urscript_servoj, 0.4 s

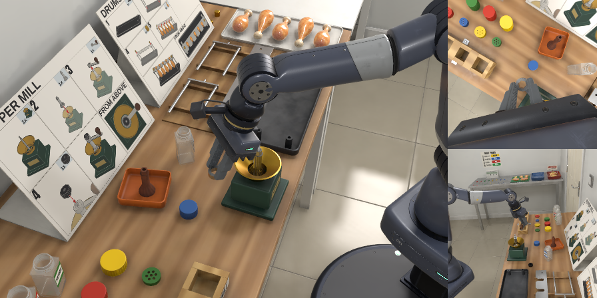R joints 35 26 73 3 61 -24, 503 -300 182, 30 -16 -94, -22 -97 9, 24. Torso joints 440. Camera 975 278 976, -46 -54 -70, -77 64 0
servoj([0.6133, 0.4552, 1.2751, 0.0459, 1.0715, -0.4180])
rq_move(199)
set_torso([0.440])

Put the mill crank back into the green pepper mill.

servoj([0.7526, 0.2623, 1.4529, 0.0792, 1.1188, -0.7399])
rq_move(255)
